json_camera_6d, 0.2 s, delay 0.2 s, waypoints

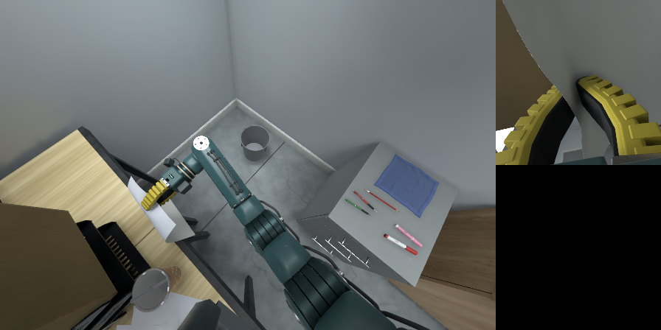R -295 124 485, -67 69 -27, 0 36 93, 0. Base. Camera 660, 0 -36 -93
{"arm": {"position": [-0.295, 0.124, 0.485], "rotation": [-0.744, -0.625, 0.238, -0.002, 0.358, 0.934], "gripper": 0.000}, "base": [0.000, 0.000, 0.000]}

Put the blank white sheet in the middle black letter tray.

{"arm": {"position": [-0.345, 0.180, 0.464], "rotation": [-0.741, -0.628, 0.238, -0.004, 0.359, 0.933], "gripper": 0.001}, "base": [0.000, 0.000, 0.000]}
